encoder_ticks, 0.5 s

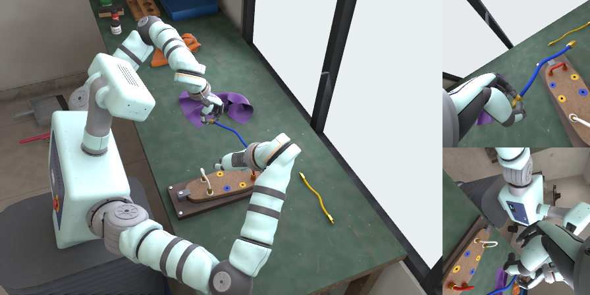R joints 95 82 -37 102 -67 119 34, 436 -192 255, 22 53 -82, -92 38 0, 15, tips 14 20 90, 14 59 92, 5 37 62. L joints 133 55 -74 113 -119 117 -109, 462 36 194, -23 -18 -96, -90 -33 28, 2, tips 15 -28 90, 15 -48 92, 6 -38 52. Torso joints 99. Base. Camera 149 -820 1084, 25 62 -74, 93 -38 0
3127,2983,1632,3206,1280,3402,2439,15,14,20,90,14,59,92,5,37,62,3563,2677,1204,3337,698,3378,807,2,15,-28,90,15,-48,92,6,-38,52,99,0,0,2048

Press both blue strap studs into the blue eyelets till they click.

3128,2983,1632,3206,1280,3402,2439,15,13,20,90,14,59,91,5,37,61,3491,2701,1254,3344,671,3155,612,0,16,-40,85,18,-38,86,6,-38,52,99,0,0,2048
